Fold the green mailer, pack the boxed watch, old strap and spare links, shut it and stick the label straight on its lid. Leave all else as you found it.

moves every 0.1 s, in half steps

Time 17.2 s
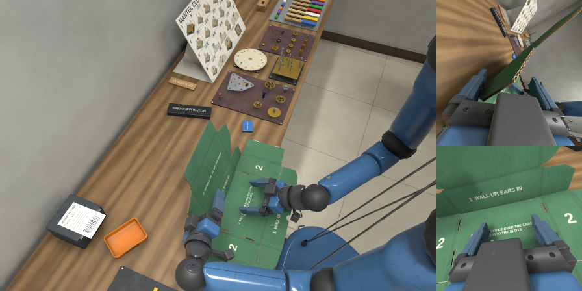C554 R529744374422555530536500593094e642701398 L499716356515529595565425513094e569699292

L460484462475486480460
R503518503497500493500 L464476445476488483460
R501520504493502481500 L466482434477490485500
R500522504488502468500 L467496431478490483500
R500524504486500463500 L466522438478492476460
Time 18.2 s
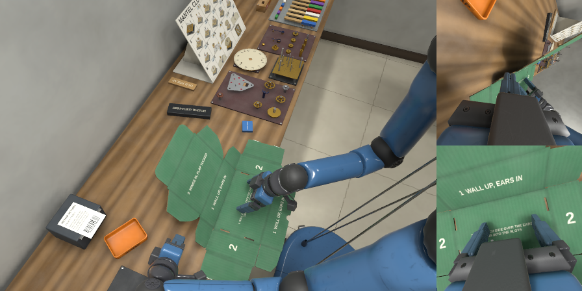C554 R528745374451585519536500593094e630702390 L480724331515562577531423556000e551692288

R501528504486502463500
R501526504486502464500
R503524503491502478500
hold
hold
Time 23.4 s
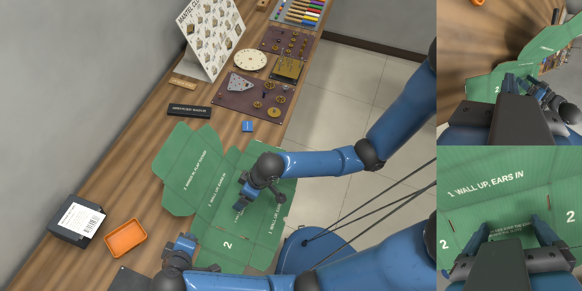C554 R527746375476596512544500590094e617701387 L484723332512567574532427561000e556695289

L448514494510500494500
hold
hold
L499504503
L496512506
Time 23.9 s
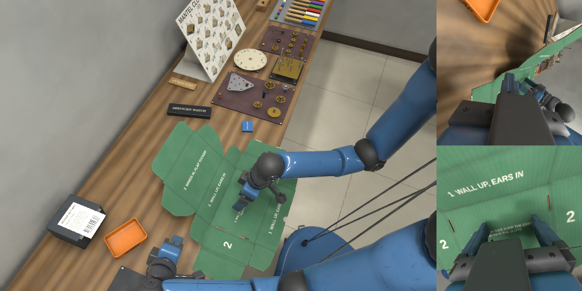C554 R527746375476596512544500590094e617701387 L478725331514563577531424557000e550692288

L490544523492500501500
L487574545486502503500
L506574560479500508500
L529556560476498509500
L546526530485498506500
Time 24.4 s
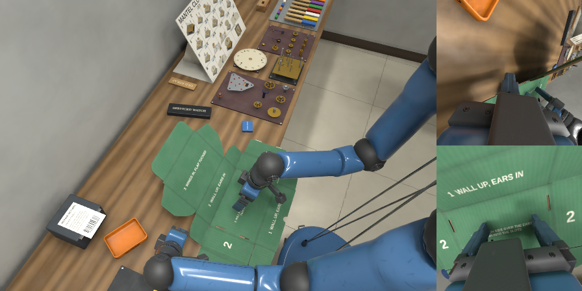C554 R527746375477597512544500590094e617701387 L481740343511574567534434567000e553694294

L555498498
L565492484
L563490485
L559492492
L557490504
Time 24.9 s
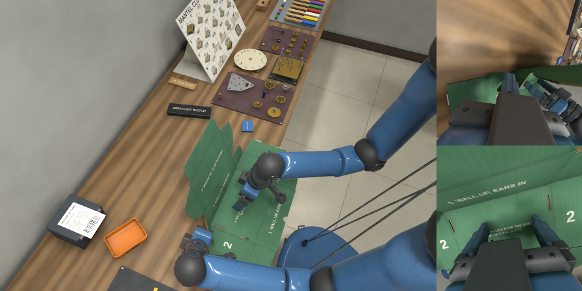C554 R527746375476596512544500590094e617701387 L497737341509575565534436569000e571700292

L551488521
L541488540
L523490555
L511494551500500500500
L507492497498498505500
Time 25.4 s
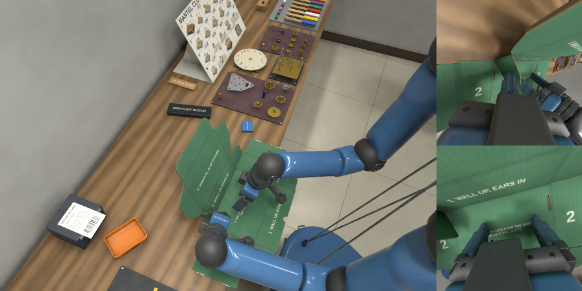C554 R527746375476596512544500590094e617701387 L507734351509575565534436569000e578701293

L516492440496496512500
L548500441500492522500
L580510469502490527500
L592512482501490532500
L593512486501488532500
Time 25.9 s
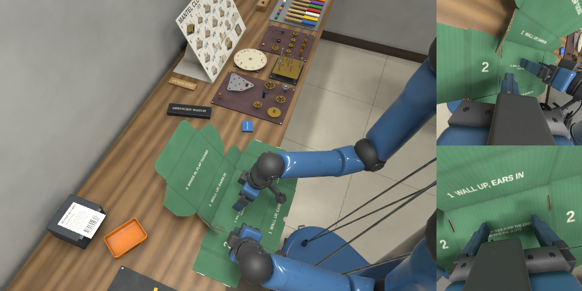C554 R527746375476596512544500590094e617701387 L524734340487575564542445572000e608701286

L594516488504490528500
L593520490506492528500
L590520494508490527500
L588522494509490524500
L575540495512494519500
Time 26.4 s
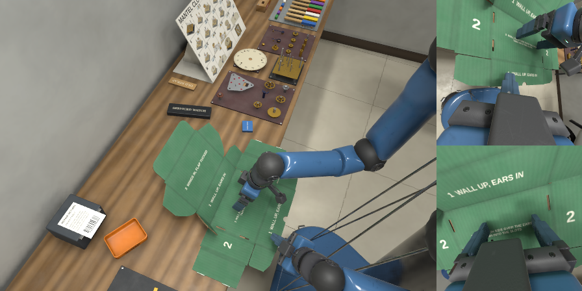C554 R527746375476596512544500590094e617701387 L551739337462565566549453574000e643683266

L556560496511498513500
L517566506507498508500
L483560522
L468532527
L471498524
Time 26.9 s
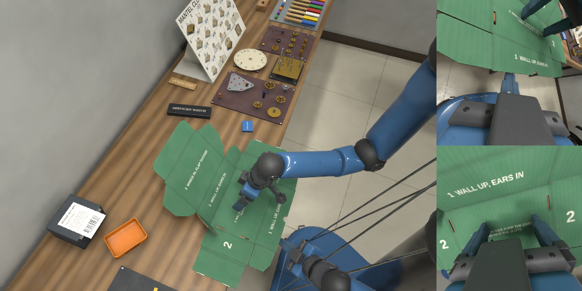C554 R527746375476596512544500590094e617701387 L555753340457558569551452572000e635683254

L480464514
L482440509
L472436511
L463440514
R500522500 L450448521
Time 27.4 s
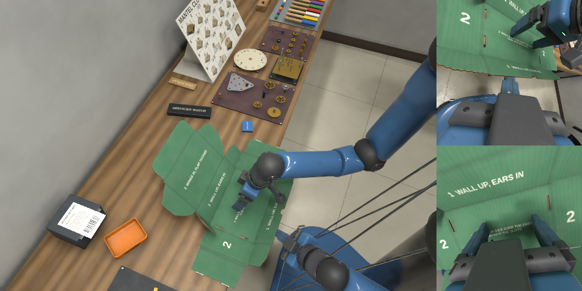C554 R526746375476596512544500590094e617701387 L549740343457559569551453572000e636684257

L441458525
L435478525
L433498526
L453504518
L480502503500500500500
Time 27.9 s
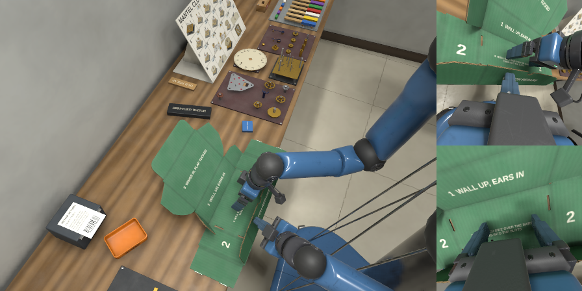C554 R526746375476596512545500589094e617701387 L535735349457559569551452572000e628692268

L513504472491500493500
L535510435480500486500
L535522418472500483500
L522532417469498482500
L500522421468498482500
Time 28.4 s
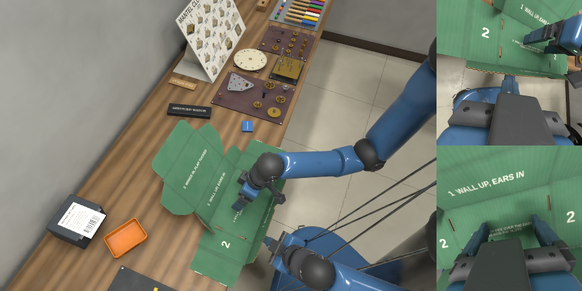C554 R526746375476596512545500589094e617701387 L542738336464572559547459579000e637689274

L481506428468500482500
L461496459471500485500
L443492496476498488500
L438490522490500491500
L441490535503502492500
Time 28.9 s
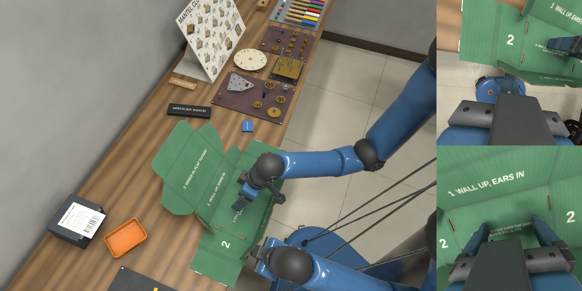C554 R526746375476596512545500589094e617701387 L531738326475589539541473587000e622697281

L460488552510502494500
L482486565513502495500
L509486563509502496500
L528488556
L524494534
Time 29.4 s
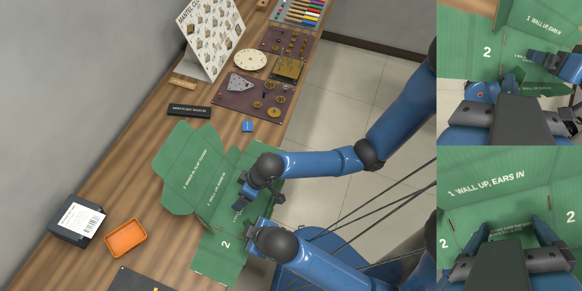C554 R526746375476596512545500589094e617701387 L530734341479586546542465584000e612700280

L507500512
hold
hold
hold
L470498488503502490500
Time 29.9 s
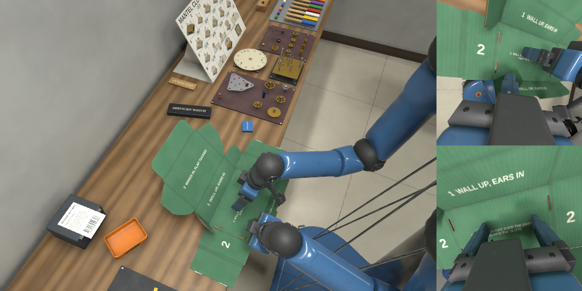C554 R526746375476596512545500589094e617701387 L531734342480586547542464584000e612699279

L441494480504504481500
L429490499497504482500
R503516501499498498460 L435490525488504485540
R503488501499498498460 L464492529485502495540
R505458507497498499460 L493496520488498502540
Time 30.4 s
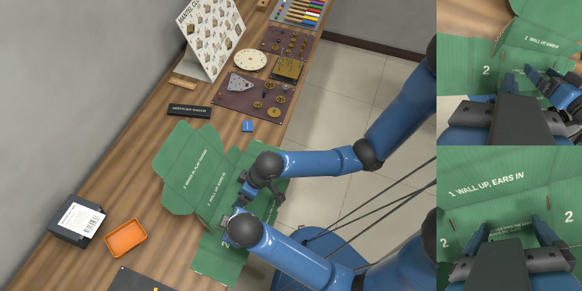C554 R526744376477597512544500590094e617701387 L516732345491591541540465585000e592702290

R517454539485494506500 L508498514491498505540
R536470572474490510500 L513498517490498508540
R542480587469488514460 L517508532484498508539
R537482591467488515460 L519520549479498508500
R523488594468490512460 L516528552478496509500
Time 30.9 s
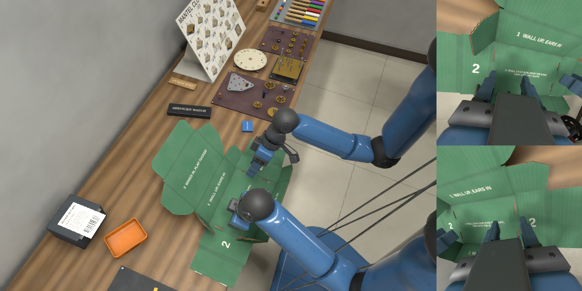C554 R534736394468594486535525590045e629702391 L520733352485594529540479589055e590702291

R510492595469492510460 L510534548476496511500
R502494595471494509469 L503544546478496510500
R494496596471496509500 L497550542479498508500
R470504584472496506500 L497548525487500505500
R443514569476496505500 L501540508
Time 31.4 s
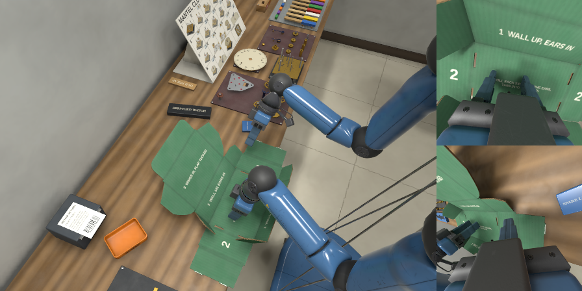C554 R531735422461581456526555579000e619701399 L520746364476597510538500592055e585702298

R424520555480496503500 L502524499
R417524536482498503500
R426526490
R443522451
R470512456
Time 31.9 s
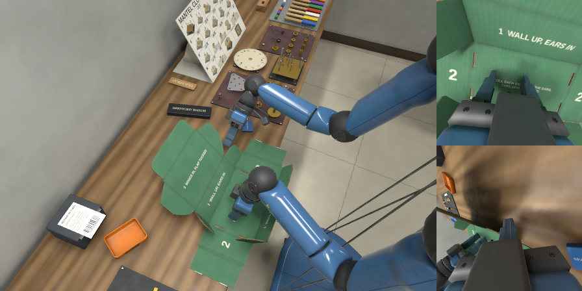C554 R513741421461575447523564573000e603696409 L520746364476596510538500592055e586702297

R491504482500500500500
hold
hold
R498502501
hold
hold
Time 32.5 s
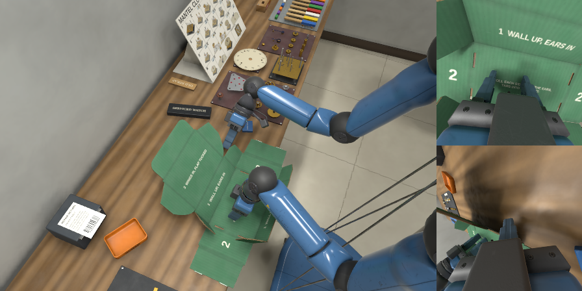C554 R513741420460575447523564573000e603696408 L520746364475596510538500592055e586702297

R496502501
hold
R498502501
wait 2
R522494490
R546488476500502500500
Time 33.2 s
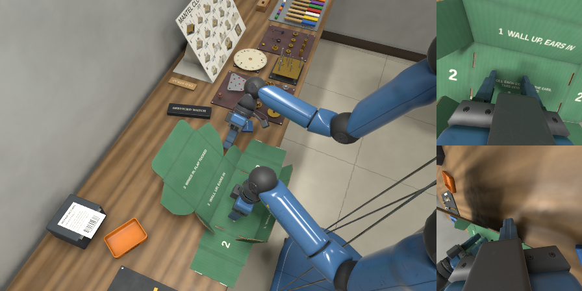C554 R513741420460575447523564573000e605697407 L520746364475596510538500592055e586702297

R557488470
R556490466499502498500
R547490461
R539490455
R521490447
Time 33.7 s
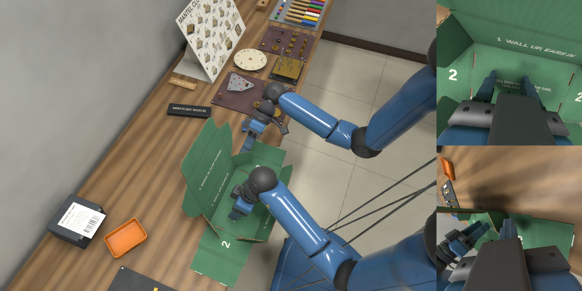C554 R528737409460575448525564573000e619701398 L520746364475596510538500592055e586702297

R499490441
R477490445
R465492453
R475496473
R496498495500500500500
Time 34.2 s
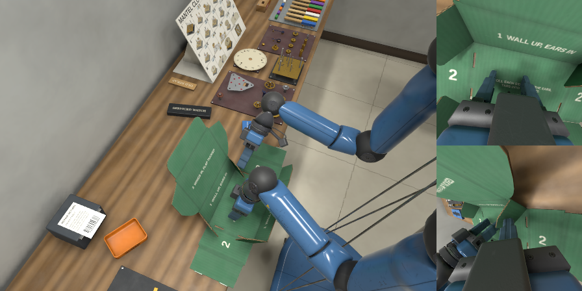C554 R525735396460575448525564573000e620702395 L520746364475596510538500592055e586702297

R530494527505502502500
R560492550510504505500
R574500547520506503500
R577508535530506499500
R579510528533506498500
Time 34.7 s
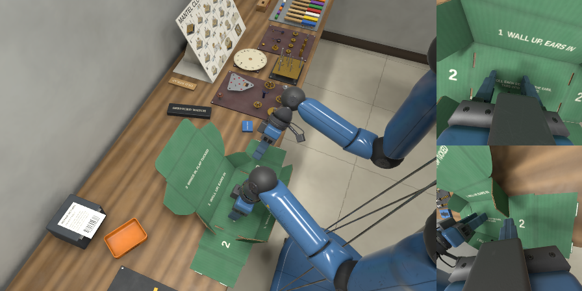C554 R540734405456581462527553581000e633702389 L520746364475596510538500592055e586702297

R578510524533508498500
R577512518533508498500
R578514509533508496500
R576514497532508494500
R574514487532508494500
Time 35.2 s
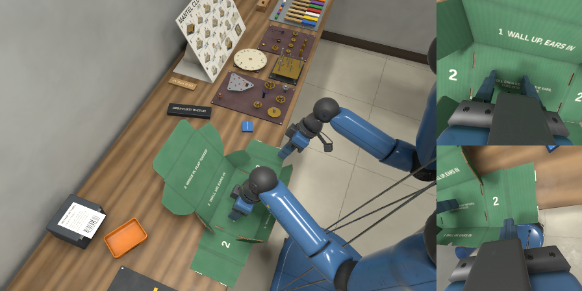C554 R562737408457590492534524591000e657697376 L520746364475596510538500592055e586702297

R572516477532506494500
R560518466526504494500
R526516450506502500500
R488512440488498507500
R459504466482496505500
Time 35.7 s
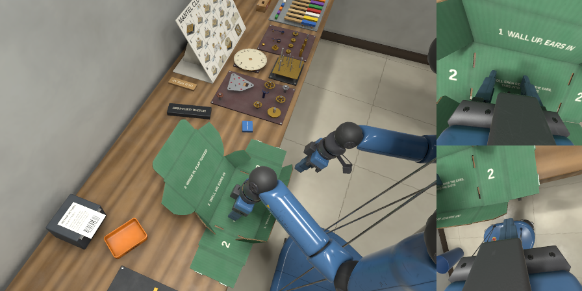C554 R573741397457590505537512592000e678689386 L520746364475596510538500592055e586702297

R444494500484496502500
R442488516484496502500
R440488516484496502500
R440490510484496504500
R441488501485496506500
